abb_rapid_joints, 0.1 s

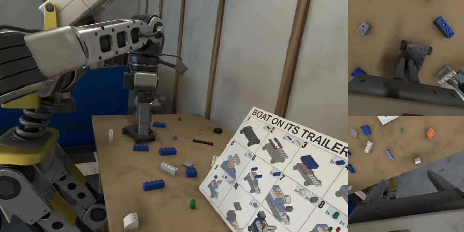R joints 153 82 -128 129 112 -104 48, 289 -323 239, 0 0 -100, -1 -100 0, 110. L joints 96 48 -107 124 86 -77 11, 352 162 66, 1 0 -100, -91 -42 0, 9. Torso joints 331. Base. Camera 243 -889 419, 21 94 -27, 98 -19 9
T_ROB_R: MoveAbsJ [153.4,81.9,-128.3,129.4,111.7,-103.9,47.7], vmax, fine, tool0;
T_ROB_R: g_MoveTo 110.0;
T_ROB_L: MoveAbsJ [95.7,47.8,-107.2,123.9,85.7,-76.8,10.6], vmax, fine, tool0;
T_ROB_L: g_MoveTo 8.6;
Set_torso [331.5];
Set_base [0.0,0.0,0.0];

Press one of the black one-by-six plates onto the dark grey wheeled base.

T_ROB_L: MoveAbsJ [95.4,47.8,-107.3,123.8,85.4,-76.6,10.7], vmax, fine, tool0;
T_ROB_L: g_MoveTo 0.0;
Set_base [0.1,0.0,0.0];
